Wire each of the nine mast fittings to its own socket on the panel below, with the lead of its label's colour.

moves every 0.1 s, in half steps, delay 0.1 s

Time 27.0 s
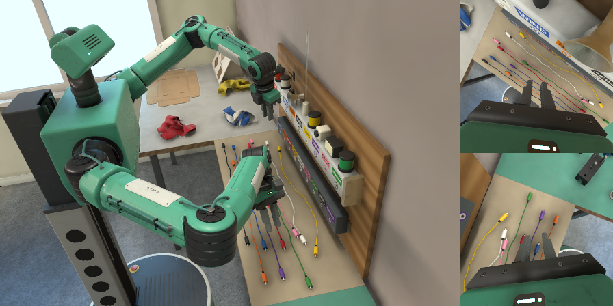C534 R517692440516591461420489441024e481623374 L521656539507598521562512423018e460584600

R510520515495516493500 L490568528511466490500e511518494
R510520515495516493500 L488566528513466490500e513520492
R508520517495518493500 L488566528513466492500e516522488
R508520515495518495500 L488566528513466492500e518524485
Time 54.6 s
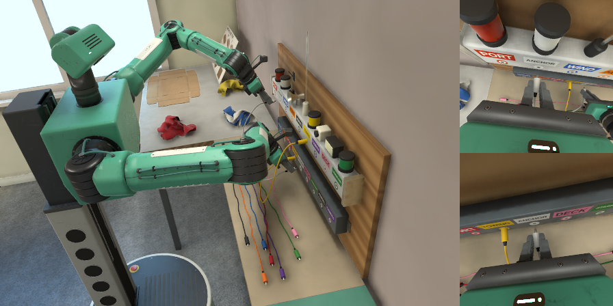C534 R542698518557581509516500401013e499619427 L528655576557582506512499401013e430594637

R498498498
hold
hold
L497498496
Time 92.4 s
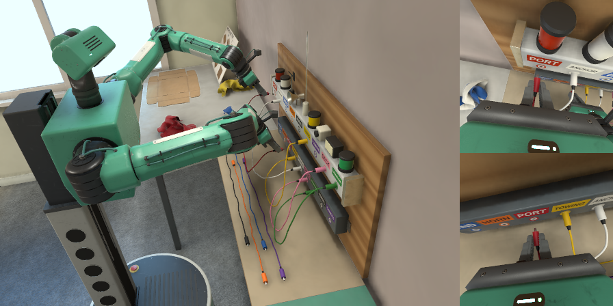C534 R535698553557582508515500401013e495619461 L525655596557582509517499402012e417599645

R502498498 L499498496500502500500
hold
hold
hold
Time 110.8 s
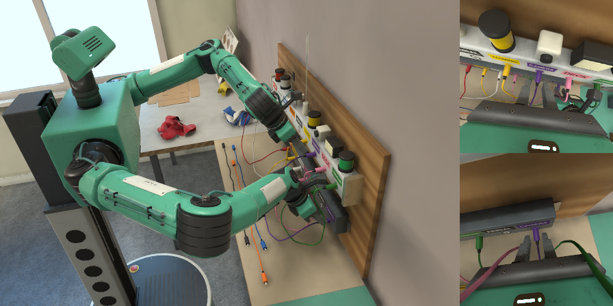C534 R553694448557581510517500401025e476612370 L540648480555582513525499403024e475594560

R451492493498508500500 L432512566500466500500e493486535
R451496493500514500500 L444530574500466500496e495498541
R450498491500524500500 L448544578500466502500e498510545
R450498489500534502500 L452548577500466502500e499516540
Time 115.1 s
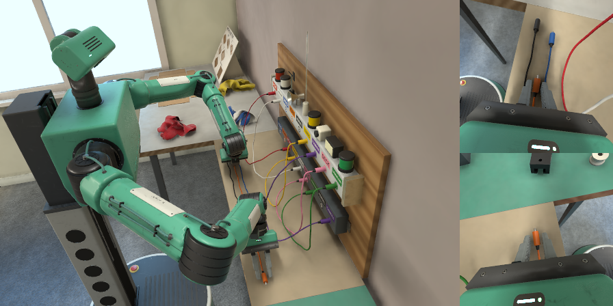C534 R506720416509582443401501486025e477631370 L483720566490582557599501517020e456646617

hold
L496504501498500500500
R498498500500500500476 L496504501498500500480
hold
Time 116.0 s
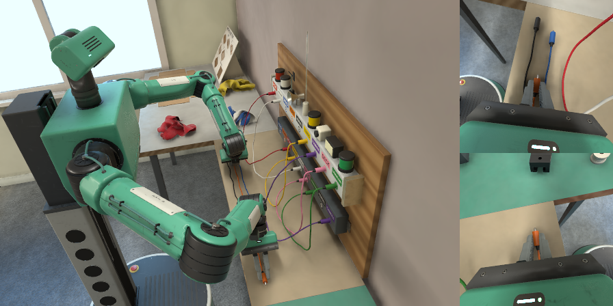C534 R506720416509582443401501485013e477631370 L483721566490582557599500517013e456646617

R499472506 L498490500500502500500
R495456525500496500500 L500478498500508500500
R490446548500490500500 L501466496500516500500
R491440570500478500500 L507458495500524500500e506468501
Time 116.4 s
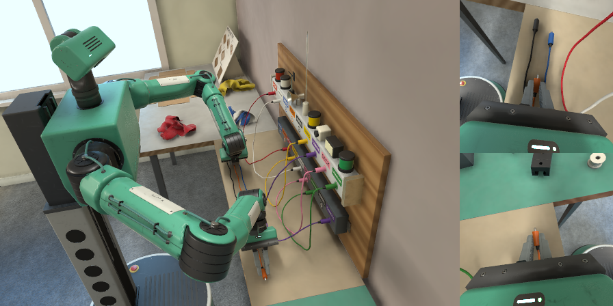C534 R506714420510582443401501483013e479628371 L483718566492582557599501512013e456644618

R493440586498468500500 L514456496500532500500e506458503
R499440593498464500500 L519458493500536500500
R501440595500462500500 L525460493500536500500
R503442596500462500500 L529460492500534500500
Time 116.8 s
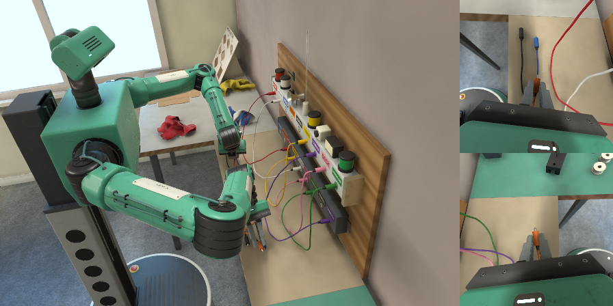C534 R506701439523581447408500460013e486622383 L487709564506582557599501488013e457635618

R505444596500464500500 L533460491500536498500
R511444595500464500500e528446575 L533464493500536498500
R513444597500462500500e523428580 L536466497500536500500
R515444597500462500500e516442574 L539476503500536500500
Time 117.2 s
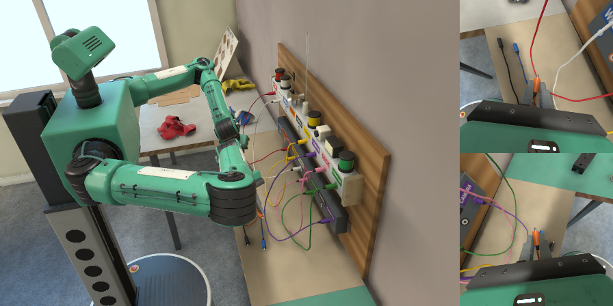C534 R508689460537581455423500436013e492610399 L495701563522582553592500462013e457628620

R519444596500464500500e513462563 L542488508500536500500
R523446596502464500500e508470561 L545494508500536500500
R525448595502462500500 L547496506498536498500
R527450597500462500500 L549496503500536498500
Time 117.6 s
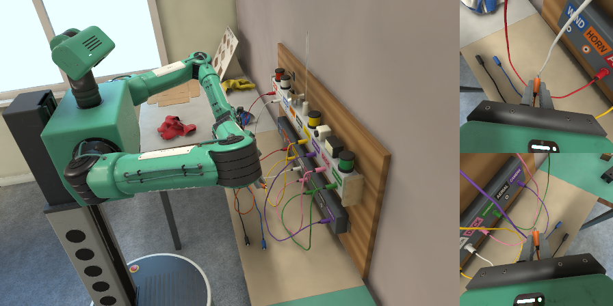C534 R512677481548582467444500417013e494602413 L504699564535582545579500438013e454625623

R529450597500462500500 L549498503500536500500e488488514
R531452597502462500500 L547498504500536500500e489488510
R533454596502462500500 L545498502500536500500e487492512
R535458596500464498500 L545496502500536500500e487496512
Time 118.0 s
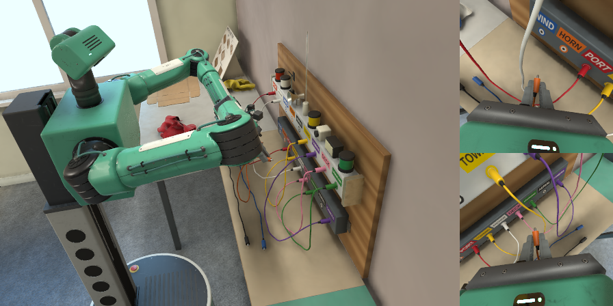C534 R519667503555582482469500405013e495598424 L515699565546582533559500419013e451622626

R538456598502464498500 L545496504500536498500e486496514
R538462600502462500500 L545498506500536498500e486496514
R537468596502462500500 L541500506500536500500e486496514
R536474584502466500500 L536496509500534500500
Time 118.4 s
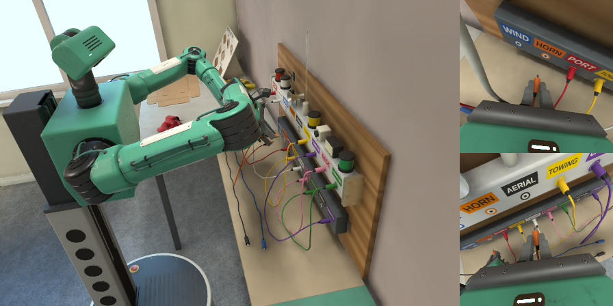C534 R528658525557582498497500400013e495596436 L526699566554582520535500406013e447621629

R533480566502470500500 L524496513498532500500
R527490539500480498500 L512498511498522500500
R522494515 L505496507500510500500
R512498500502498500500
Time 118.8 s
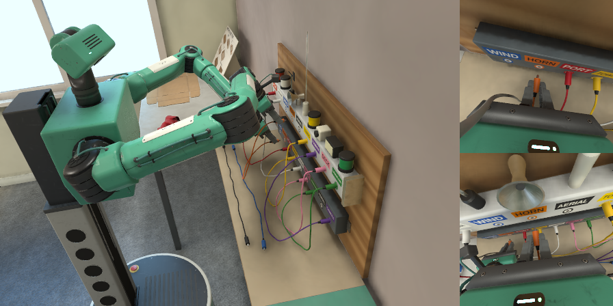C534 R535655538557582508515499401013e495597441 L530699569556582508516499401013e444621632

hold
L498498498
hold
hold
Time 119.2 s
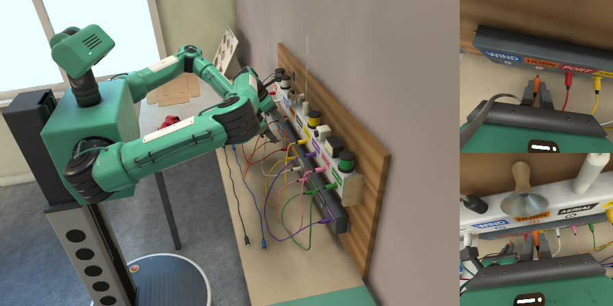C534 R536655537557582509516500401013e495597440 L531699569556582508515499401013e444621633

hold
hold
R497500494
hold
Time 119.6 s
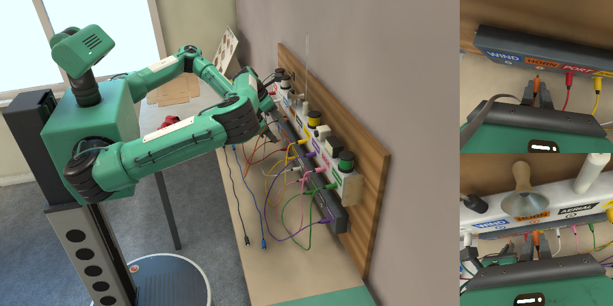C534 R536655537557582509516500401013e495597440 L531699570556582508515499401013e444621633

hold
hold
R504496497500502500500 L508498497
R510496499500506500500 L516498496
R512496498 L516498496
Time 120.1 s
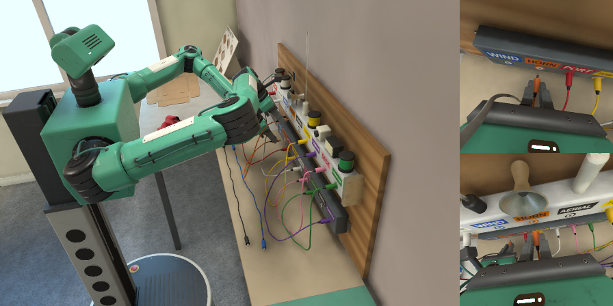C534 R536655537557582508514500401013e495597441 L532699569556582508515499401013e445621632

R512498498 L512498498
R510498499 L510498499
R510498501 L510498499
R514496500 L514498500
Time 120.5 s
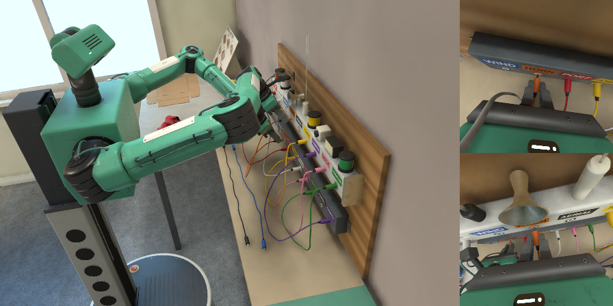C534 R539655537557582507513500401013e495598442 L535699569556582508515499401013e446621631

R520496501 L519496504
R524496501 L522498501
R526496500 L525498503
R524496501 L522496501501500496500
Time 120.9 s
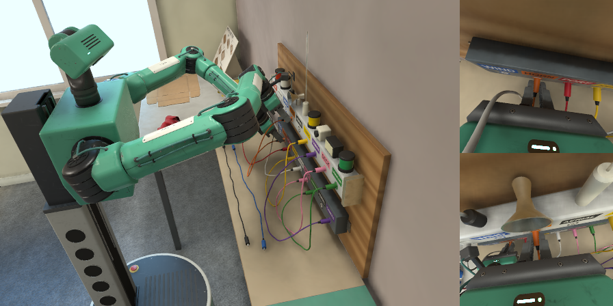C534 R541655538556583507513500401013e495599443 L537699570555583508516499401013e447621629

R526496500 L525498503
L525498503
hold
hold
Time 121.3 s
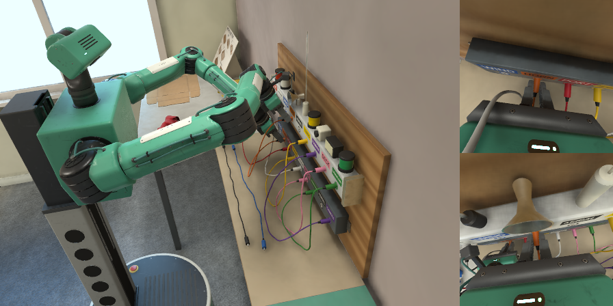C534 R541655538555583507513499401013e495599444 L537699570555583508516500401013e448622629

R518498500 L516498500
R510498497 L508498499e500494500
R506496497 L504498497e495494505
R503496495501500496511 L500498498499500496511
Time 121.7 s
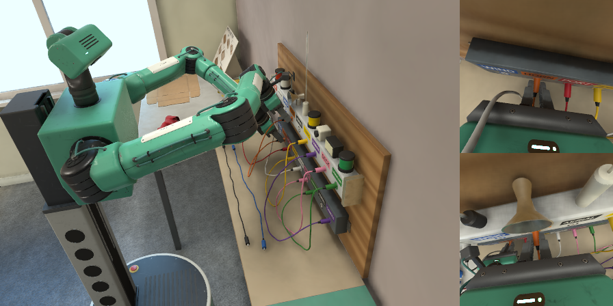C534 R541655538556583507513500401013e495599443 L537699570556583508516500401013e447621629

L500496498500500498500
hold
L495494497
hold
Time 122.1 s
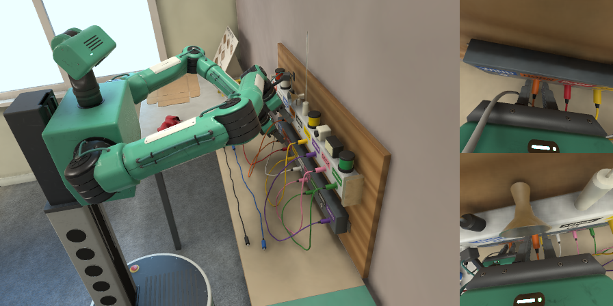C534 R543655538557582507513500401024e495599442 L538699570556582508516499401024e447621630

R490490497 L492492497
R481484495500502500500 L487488496
R464470489500506500500 L477478495
R447466483500512500500 L465474493
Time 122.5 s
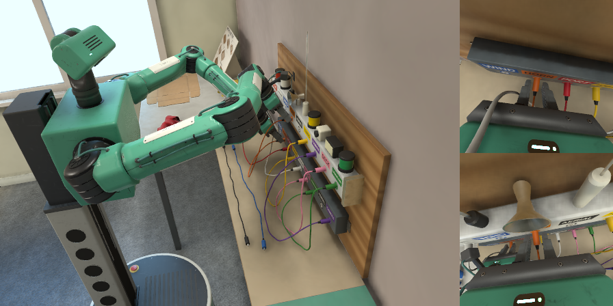C534 R540653537557582507512500401024e494596442 L536697570556582508516499401024e445620631

R431484469500522500500 L450484491
R425514454500530500500 L442500490e485500512
R436538442500536500500 L438510492500492500500e487506510
R446552433500538502500 L438512492500484500500e495506505
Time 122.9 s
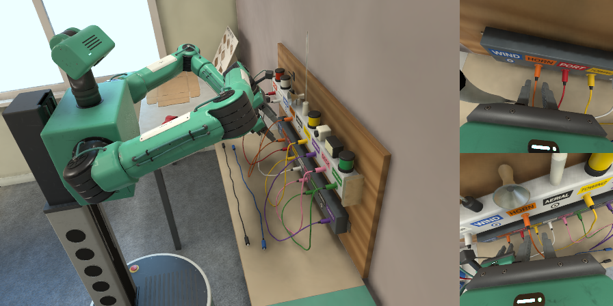C534 R525651530558582497495500400024e494593440 L525695568557582509517499401024e441619635

R454560428500538502500 L437514496500474502500
R460556427500536500500 L437510498500464500500
R463562422500536500500 L434516503500460500500
R467554422500538500500 L436510507500460500500
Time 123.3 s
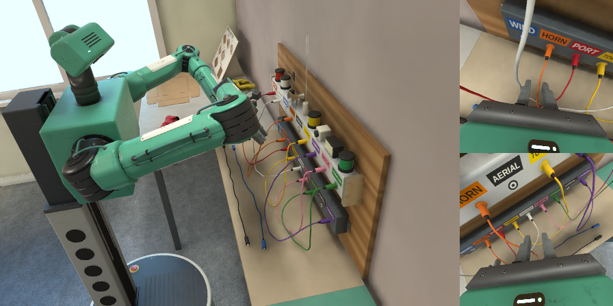C534 R516665515555582481467500405024e495597435 L511698568553582521538499407024e441623635

R469554419500538502500 L435512509500460502500e511514492
R473554419500536502500 L435512511500462500500e511510492
R475554417500536502500 L436510517500462500500
R477550416500536500500 L438508521500460500500
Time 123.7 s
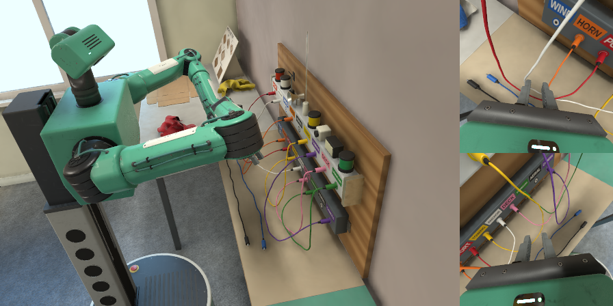C534 R510677498547582468443501418024e497605427 L497701571545582535563499422023e442626634

R477552416498536500500 L437512529500460502500
R478552416498536500500 L438516537500460502500
R478550416500538500500 L437524545499460504500
R479548418500536500500 L430534552499458506500e474518518
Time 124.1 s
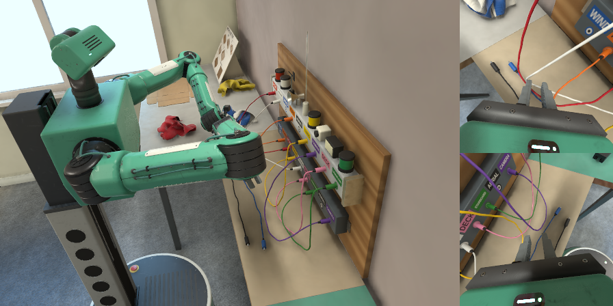C534 R506689479536582456422500437024e497612416 L488701576536581546582497442019e440629636

R477548422498536500500 L424546563497454510500
R476544427498536500500 L418558576498450512500
R497478535500488498500 L495498505500504500500e506502497 B500500500
Le517494490
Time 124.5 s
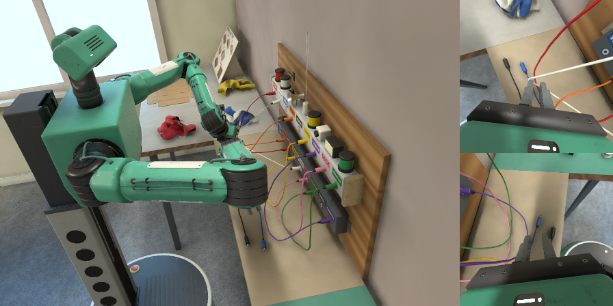C534 R503700461524583449409500458024e496617409 L483704580527581552592494461019e435631639

L532466483499520494492 B500500499
hold
L531476464504510499500
R503502492
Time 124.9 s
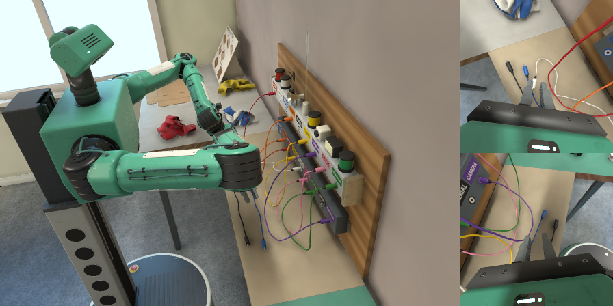C534 R504694472531582452415501447024e496615411 L484701580533580550588493453016e438630637

hold
hold
hold
L499500496
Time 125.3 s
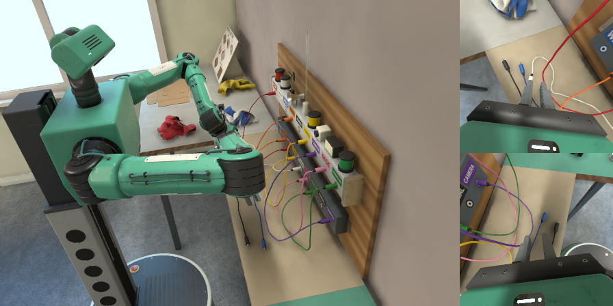C534 R504694471531582452415501447024e496615411 L485701580533580550588493453016e438629637

hold
hold
hold
hold
